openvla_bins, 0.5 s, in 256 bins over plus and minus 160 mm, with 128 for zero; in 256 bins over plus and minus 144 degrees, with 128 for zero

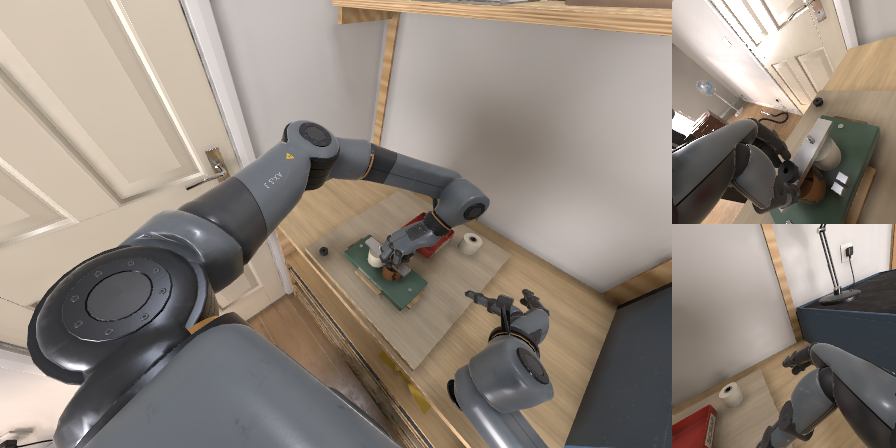R 361 162 495, 6 -20 98, 100 5 -5, 96, tips 17 -13 122, 29 106 123, 6 107 125, -13 40 67. L 167 92 610, 0 69 72, 97 -17 16, 34, tips 17 -21 124, 26 -72 124, 6 -72 124, -13 -40 67. Base. Camera 639, 0 -68 -73

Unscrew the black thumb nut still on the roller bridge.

128 128 128 128 128 128 255 128 128 128 128 128 128 128 128 128 128 128 128 128 127 128 128 167 170 89 128 128 128 128 128 128 128 128 128 128 128 128 128 128 128
